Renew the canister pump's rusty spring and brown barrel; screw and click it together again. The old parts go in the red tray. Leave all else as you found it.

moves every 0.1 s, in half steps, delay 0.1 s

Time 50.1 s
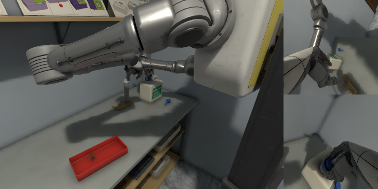C525 R516604547500600500529500596041t514523634i525581635m506580635r489544568e586560478 L490576469475587541415500448025t514478634i516420636m507453580r489456571e438527361

R502496499499398503500t503534489i499480496m500481494r500500497
R502496499499398503500t502529491i499483496m500484495r500500497
R502496499499398503500t501522494i499487497m500487496r500501497e577472551
R501496497499396503500t500517496i499490498m500490497r500501497
R501496497498396501500t500515497i500491499m500492498
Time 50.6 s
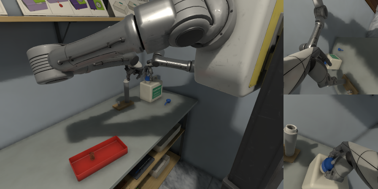C525 R516603547501600500440500580042t514522634i526580635m506580635r489544563e610561488 L490576469475587541415500448025t514478634i516420636m507453580r489456571e438526361

R501496497497398502500t500516497m500491498r500501498
R501496497497402502500t500521495i499489498m500489497
R501496497498424504500t501526493i498486497m500487496r499502499
R501496497498450504500t501528493m500486496
R502494496498474501500t501530492i499485497m500486496
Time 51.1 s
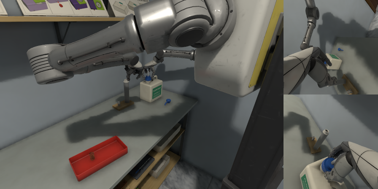C525 R516604548500600501400500506042t514521634i526580635m507579635r489546560e615545501 L490576469475588541415500447025t514478634i516420636m507453580r489456571e438527361

R502492496t501530492
Rt501529492
Rt501528493i498487497
Rt500526493m499487496
Rt500525494i499488498m499488496
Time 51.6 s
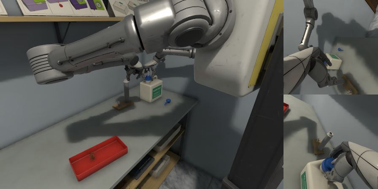C525 R516603548500600500400500494042t514521634i526580635m507579635r489547560e613543502 L490576469475588541415500448025t514478634i516420636m507453580r489456571e438527361

Rt500520496i499491498m500491497
Rt500508499i500496499m500497499
R501500497t500499500i499500500m501500500
Ri500501500m500501500
Ri500501500
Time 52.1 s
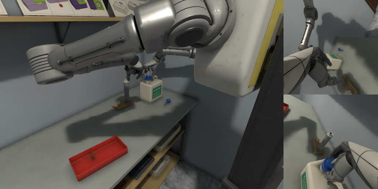C525 R516603547500600500400500494044t514520634i526580635m507580635r489547560e613543502 L490576469475588541415500448025t514478634i516420636m507453580r489456571e438526361

Rt500501500i500501500m500501500
R503498498500506500500t500499500i500503500m500503500
R503498498500538500500t499495500i500505500m500506500r500499503
R502498499500576500500t499496500m500505500r500499505
R502498496500598500500t500498500i500502500m500502500r500499506e510564459
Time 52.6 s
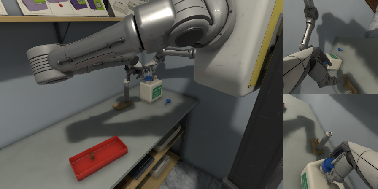C525 R516603547500600500400500505051t513517634i526584635m507584635r489547561e615545501 L490576469475588541415500448025t514478634i516420636m507453580r489456571e438526361

R500498496501604502500r500499506
R501498497503604501500r501499505
R499496498503598501500r501498504
R500478496506566501500
R501456494511528503500t500502500i500499500m500498500
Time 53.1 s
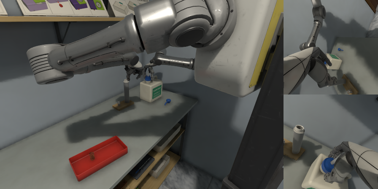C525 R516603547499600498442501581055t513515634i526586635m507586635r489544570e611560489 L490576469475587541415500448025t514478634i516420636m507453580r489456571e438526361

R505452497511506503500t501505500i500495500m500495500
R507462496508502502500m500495500
R505476497504500502500t501504500i500495500m500495500
R502490499t501504500i500495500m500495500
Rt501504500i500495500m500495500
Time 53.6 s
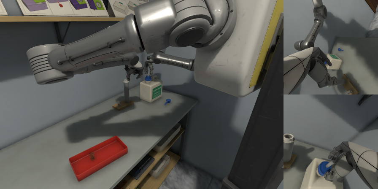C525 R516594547496600506453493588045t514520634i526581635m507581635r490543571e611562488 L490576469475587541415500448025t514478634i516420636m507453580r489456571e438526361

Rt501504500i500495500m500495500
Rt501504500i500495500m500495500
Rt501504500i500495500m500495500
Rt501504500i500495500m500495500
Rt501504500i500495500m500495500
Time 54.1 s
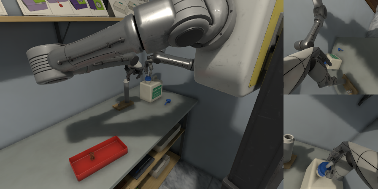C525 R516594547496600506453493588031t515526634i526573635m506572635r490543571e611562488 L490576469475587541415500448025t514478634i516420636m507453580r489456571e438526361

Rt501504500i500495500m500495500
Rt501504500i500495500m500495500
Rt501504500i500495500m500495500
Rt501504500i500495500m500495500
Rt501504500i500495500m500495500
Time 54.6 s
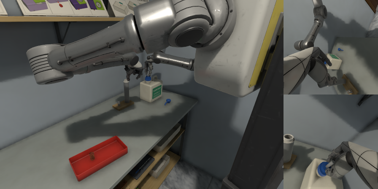C525 R516594547496600506453493588017t516532634i526565635m506565636r490543571e611562488 L490576469475588541415500448025t514478634i516420636m507453580r489456571e438526361

Rt501504500i500495500m500494500
Rt501504500i500495500m500494500
Rt501504501i500494500m500499500
Rt500502500m500501499
Rt500504499i499498499m500496498
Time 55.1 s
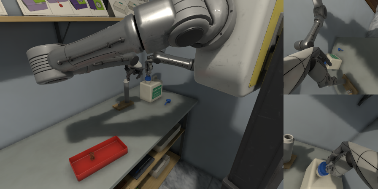C525 R516593547496600506453493588005t516537635i526558636m507558636r490543571e611561488 L490576469475588541415500448025t514478634i516420636m507453580r489456571e438526361

Rt501507497i498497498m500493497r500500497
R502496499t501507497
R502482499t500507497m500496498r500500497
R502460499t500507498r500500497 L503498501
R503438498t500507498r500500497e495476522 L508500514
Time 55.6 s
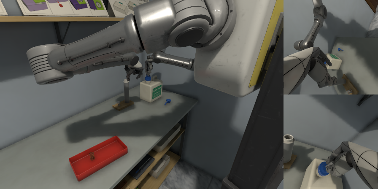C525 R516592547496600505453493588003t516538634i526557636m507557635r490543568e611561488 L490576469475588541415500448025t514478634i516420636m507453580r489456571e438526361

R503424498t500507499r500500497 L515502531
R502420499t500508498r500501497 L522504555
R503424501t500509497i499496498m499496498r500501497 L528506575501502502500
R508438502t500508498 L532506589
R518454503t500506498m500496499r500501498 L534508592503502501500
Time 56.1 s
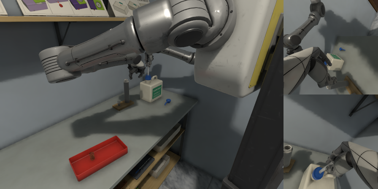C525 R516574547496600506453493588003t517538634i526558635m507557635r490544563e610555494 L494577480475587541415500448025t514478634i516420636m507453580r489456571e441529372

R535472504t500506498i499496499 L538508594503502501500
R554488507t500507498r499501499 L538508594504502502500
R576496512t500507498r499501499 L536506595504502502500
R592498516t500507498e576502505 L536506595503504501500
R603498518t500508498 L536506595
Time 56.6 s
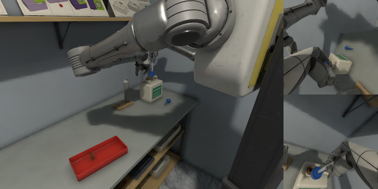C525 R527568549496600506453493588003t516538634i526557636m507557636r489546561e618554496 L502580506475587543414500450025t514478634i516420636m507453580r489456571e452532396

R603500518t500509497 L536508595503502501500
R594498515t500510497i499495498m499495497 L532508593504502502500
R580498511t500510497 L530506590
R562498509t500508497i499496498 L526506580506502501500
R542498507t500507498m500497499 L526510571
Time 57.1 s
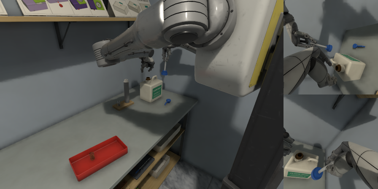C525 R552568554496600506453493588003t517538634i526557635m506557635r489546560e640555494 L511583532475586544412499452025t514478634i516420636m507453580r489456571e468529418

R522496501t500506498i499497499 L520522558503502501500
Rt500507498 L516534544
Rt500507498 L508538524
Rt499506498 L501534506
Rt499506498 L498520497
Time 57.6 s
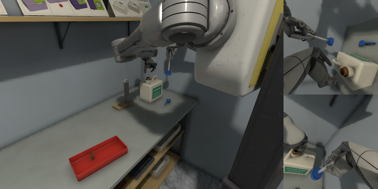C525 R558568555496600505453493588003t517538634i526558636m507557636r489546560e645555493 L517590547476586545412499453025t514478634i516420636m507453580r489456571e484529430

Rt499506498 L499506494
Rt499507498
Rt499507498
Rt499507498
Rt499507498
Rt499507498 L499496494
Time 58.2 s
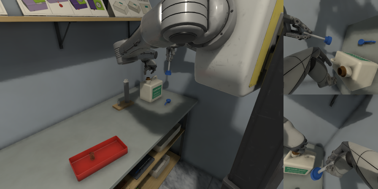C525 R558568555496600505453493588003t517538634i526558635m507557636r489546560e645555493 L516593547475586546412500453025t514478634i516420636m507453580r489456571e486530430

R498496497t499506498 L497496492
Rt499506498
Rt499506498
Rt499507498
Rt499507498
R500498496t499507498 L501504494
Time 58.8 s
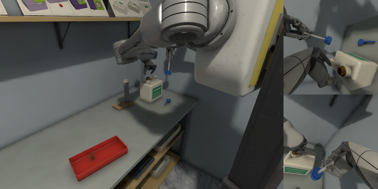C525 R558568555496600505453493588003t517538634i526558635m507557636r489546560e645555493 L516593547475586546412500453025t514478634i516420636m507453580r489456571e485530430

Rt499506498 L500518493
Rt499506498 L499530494
Rt499506498 L499536494
Rt499507498 L500532496t500497500i500504499
Rt499507499 L500522496t501496500i500506499
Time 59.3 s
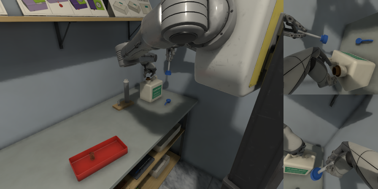C525 R558568555496600505453493588003t517538633i526558635m507557636r489546560e645555493 L516600546476586545412500453025t514478634i516420636m507453580r489456571e488533430

Rt499506499 L499512494t501496500i500505500
Rt499506498 Lt501496500i500503500
Rt499507498 Li500504500
Rt498507498 Lt501497500i500505500
Rt498506498 Lt501497500
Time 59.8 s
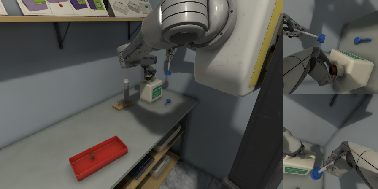C525 R558568555496600505453493588003t517538634i526558635m507557636r489546560e645555493 L516603546475586546412500453016t515472634i516427635m507453580r489456571e489535430

Rt498506498 Lt501497500i500499500
Rt498506498 Lt500501500i500501499
Rt498507498 Lt500497499i501506498
Rt498507498 L501488494t500493499i501511498m500500497r500500497
Rt498507498 L501468494t501489497i502513497
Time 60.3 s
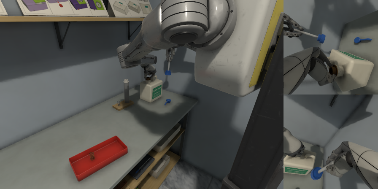C525 R558568555496600505453493588003t517538634i526558635m507557636r489546560e645555493 L516603546475586546412500453014t515470634i517429635m507453580r489456571e489535430

Rt498506498 L500442496t501489498i501511498m500500496r500500497e478470499
Rt498506498 L499416494t501489497m500500497r500500497e469458503
Rt498506498 L501396494t501489497m500500497r500500497e469450503
Rt498507498 L500386496t501489497m500500497r500500497e472444504
Rt498507498 L500386496t501490498i502511497m500500497r500499497e476440508
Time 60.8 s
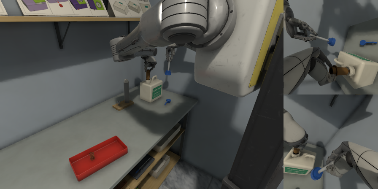C525 R557568555496600505453494588003t517538634i526558635m507557636r489546560e645555493 L516584546475585546412500453012t515470634i516430635m507453574r489456565e482527430

Rt498507498 L501392497t501490498m500500497r500499497e484444508
Rt498506498 L498404489t500490498m500500497r500499497e482448504
Rt498506498 L491418475498504501500t501489497i501511497m500500497r500499498
Rt498506498 L480442453496510500500t501489497m500499497
Rt498507498 L472474433493516500500t501489497r500498499
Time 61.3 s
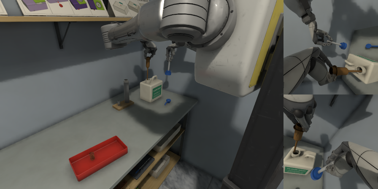C525 R558568555496600505453494588003t517538634i526558635m507557636r489546560e645555493 L515559543476585546411499455013t515470634i517430635m507452569r489455561e474513429

Rt498507498 L463498414489522497500
Rt498506498 L456512403489524497500
Rt498506498 L452518396487526498500t501489497
Rt498506498 L452520393487526498500t501489497
Rt498507498 L455518394487526498500t501489497e451500436
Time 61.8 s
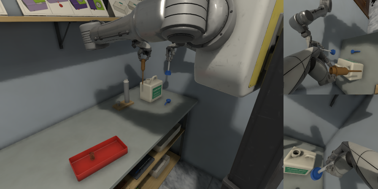C525 R557568555496600505453494588003t517538634i526558635m507557636r489546560e645555493 L504560520485589543404496474013t515470634i517430635m507452568r489453560e457511414

Rt497507498 L455520394486528500500t500489498e456496438
Rt497506498 L455520394485528498500t500489498e462500439
Rt497506498 L453520395485526498500t500489497e466500441
Rt497506498 L452522393486526500500t501489497
Rt497507498 L452520393486528500500t501489497
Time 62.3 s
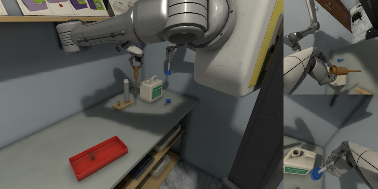C525 R557568555496600505453494588003t517538634i526558635m507557636r489546560e645555493 L493565493495593536400495498013t515470634i517430635m507452568r489453560e445511396

Rt497507498 L453520395487528498500t500489497
Rt497507498 L455520394487526498500t500489497
Rt497506498 L456520395486526500500t500489497e482492448
Rt497506498 L456520395486526500500t500489497
Rt497506498 L454520396486526500500t500489498
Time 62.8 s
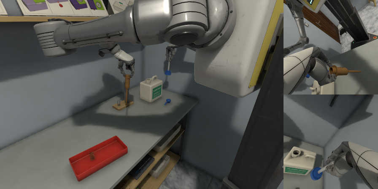C525 R557568555496600505453493588003t517538634i526558635m507557636r489546560e645555493 L481571465502596527403496522013t515470634i517430635m507452568r489453560e438510378

Rt497507498 L455522394486526500500t500489498
Rt497507498 L455520394486528500500t500489497
Rt497506498 L456520395486528500500t501489497
Rt497506498 L456520395486526500500t501489497e494490457
Rt497506498 L456522395486526500500t500489497e495488458
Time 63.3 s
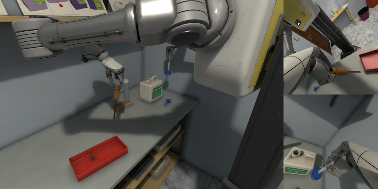C525 R557568555496600505453493588003t517538634i526558635m507557636r489546560e645555493 L469576437508599515411500545013t515470634i517430635m507452568r489453560e434509362

Rt497507498 L456522395486526500500t500489497e497492457
Rt497507498 L457520397487526498500t500489497e499496456
Rt497506498 L457520397487526498500t500489497e500492458
Rt497506498 L457522397487526501500t500489498
Rt497506498 L458524399487528501500t500489498
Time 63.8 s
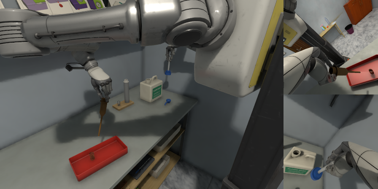C525 R557568555496600505453493588003t517538634i526558635m507557636r489546560e645555493 L458581410511599503424507564013t515470634i517430635m507452568r489453560e433505348

Rt497506498 L463530403486530500500t500489497
Rt497506498 L468542419488524500500t500489497
Rt497506498 L477558444492514503500t500489497
Rt497507498 L488564465t500489497
Rt497507498 L497556483t500489497
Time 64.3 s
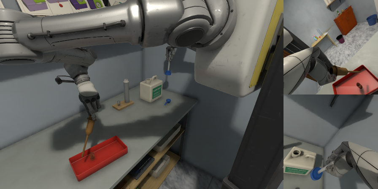C525 R557568555496600506453493588003t516538634i526558635m507557636r489546560e645555493 L449592390510599492437512577013t515470634i517430635m507452568r489453560e434506339

Rt497506499 L501538494t500489497
Rt497506499 L503518498500500500500t500489497
Rt497507498 Lt500489498
Rt497507498 Lt500490498
Rt497507498 Lt500489497
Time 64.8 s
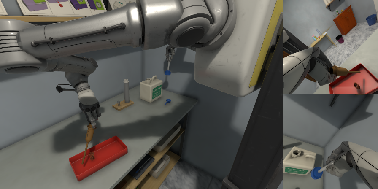C525 R557568555496600505453493588003t516538634i526558635m507557636r489546560e645555493 L449600389510599492437513577013t515470634i517430635m507452568r489453560e435511340

Rt497506498 Lt500489497
Rt497506498 Lt500489497
Rt497506498 L504498502t500489497
Rt497507498 L505498504t500489497
Rt497507498 Lt500489497
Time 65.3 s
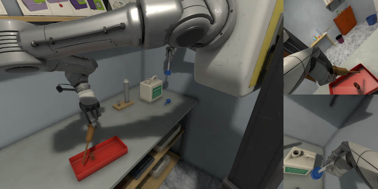C525 R557568555496600505453493588003t516538634i526558635m507557636r489546560e645555493 L449600389510599492437513577013t515470634i517430635m507452568r489453560e435511340

Rt497507498 Lt500489498
Rt497506498 Lt500489498
Rt497506498 Lt500489497
Rt497507498 L502512499t500489497
Rt497507498m500497499 L502532499t500489497e501516516
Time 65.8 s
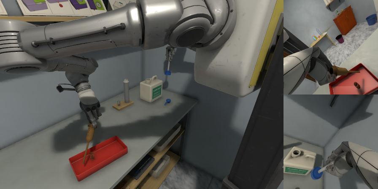C525 R557568555496600506453493588003t516538634i526558635m507557636r489546560e645555493 L449600389510599492437513577013t515470634i517430635m507452568r489453560e435512340

Rt497507498 L503546501t500489497
Rt497506498 L504550502t500489497
Rt497506498m500497498 L516548511498500504500t500489497
Rt497506498 L532542520495500508500t500489497
Rt497507498i499497499 L541540528495502510500t500489498
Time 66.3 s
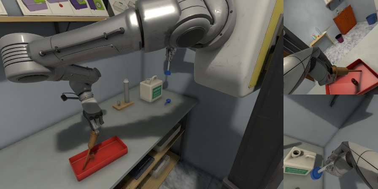C525 R557568555496600506453493588003t516538634i526558635m507557636r489546560e644555494 L451612391509599490437513577013t515470634i517430635m507452568r489453560e436519345

Rt497507498 L546544533493502511500t500489498
Rt497507498 L545548531491502512500t500489497
Rt497506498 L541552528493502511500t500489497
Rt497506498 L537558526492502510500t500489497
Rt497506498 L534560521492502510500t500489497
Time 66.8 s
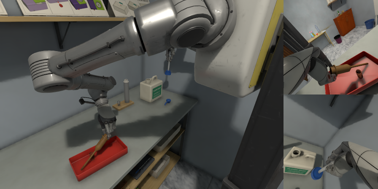C525 R557568555496600505453493588004t517538634i526558636m507557636r489546560e644555494 L461625399499598483437513577013t515470634i517430635m507452568r489453560e440531357

Rt497506498 L529560517493502511500t500489497
Rt497506498 L525560513493502511500t500489497
Rt497506498 L520554509495502510500t500489497
Rt497507498m500497499 L515546505495502508500t500489497
Rt497507498 L508532502499502506500t500490498
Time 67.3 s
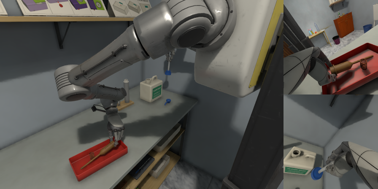C525 R557568555496600505453493588004t517538634i526558636m507557636r489546560e645555493 L467641403490596475437513577013t515470634i517430635m507452568r489453560e448544369

Rt497506498 L506522501500500504500t500491498i501509498
Rt497506498 L504512500499500503500t500496499i500504499
Rt497506498 Lt500499500i500499500
Rt497506498 L502500499t500501500
Rt497506498 Li500499500
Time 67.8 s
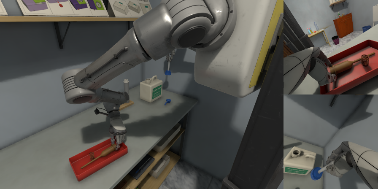C525 R557568555496600505453493588004t517538634i526558636m507557636r489546560e645555493 L468646403488596474437513577015t515471634i516429635m507452568r489453560e451548372

Rt497506498 Lt500501500
Rt497507498 Lt500502500i500498500
Rt497507498 Lt499505500i500494500m500501502r500501502
Rt497506498 Lt499506500i500493500m500501506r500503506
Rt497506498 Lm500502508r500503507
Rt497506498 Lm500501508r500502507
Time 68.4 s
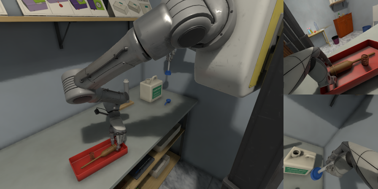C525 R557568555496600505453493588004t517538634i526558636m507557636r489546560e645555493 L468646403488596474437513577023t514477634i516422635m507453572r489455564e451548372

Rt497506498 Lm500500506r500501505
Rt497506498 Lr500500503
Rt497506498
Rt497507498 Lr500500501
Rt497507498
Rt497506498
Rt497506498 L501482497e493486504
